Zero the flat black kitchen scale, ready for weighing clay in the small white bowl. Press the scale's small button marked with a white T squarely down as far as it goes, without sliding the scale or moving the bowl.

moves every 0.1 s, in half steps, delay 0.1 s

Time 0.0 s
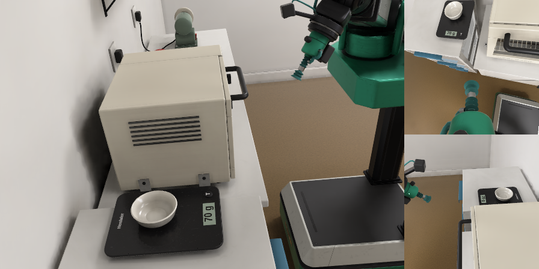C532 R544583427447580473459503591040e581553461

hold
R489500493
R474500483
R454504469502500500500
R438510457502502500500
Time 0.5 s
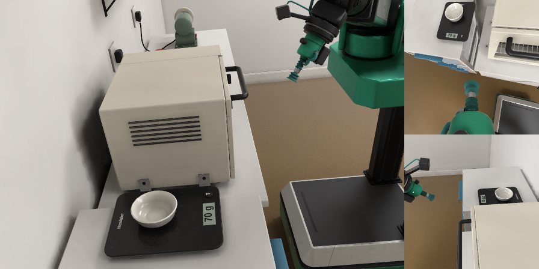C532 R540583425447580473459503591040e579553459

R427518448502502500500
R423526447502502502500
R421536449502502504500
R424548451502504504500
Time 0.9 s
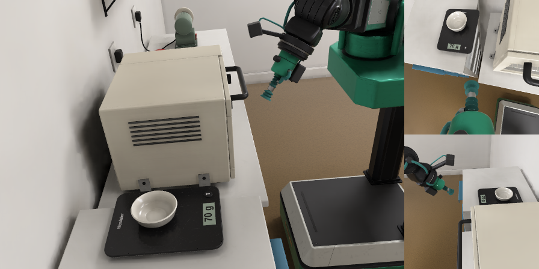C532 R524588414446581476460501592040e565555447

R430558454502504504500
R438564455502502504500
R445570460503502506500
R454570467503502506500
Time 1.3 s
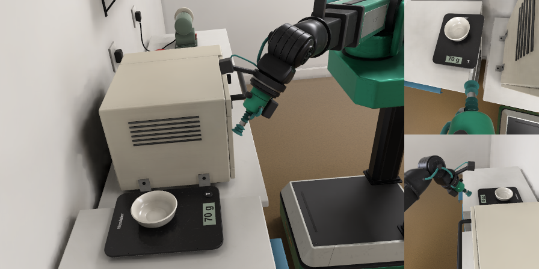C532 R509601404443580479462498593040e552565435

R465564474
R476552481500502502500
R484538488
R493524493
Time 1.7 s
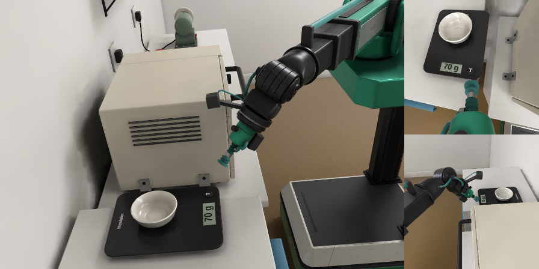C532 R502615398441578480464496593040e545577428

R496512497
hold
hold
R498500500
R487506495
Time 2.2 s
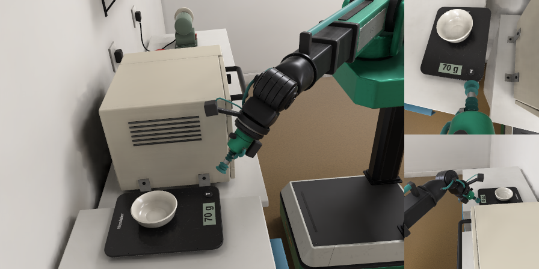C532 R501617398441578480464496593040e544580427

R475514491
R464520486
R460526485
R466528486
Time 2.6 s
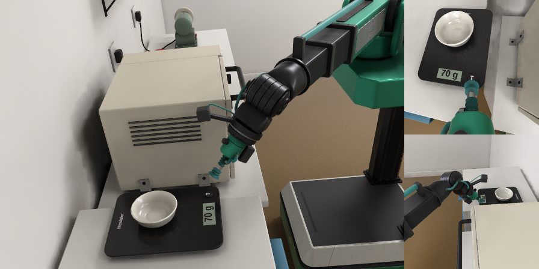C532 R496620396441578480464496593040e540582425

R475530491
R487528495
R496524498
R500518500
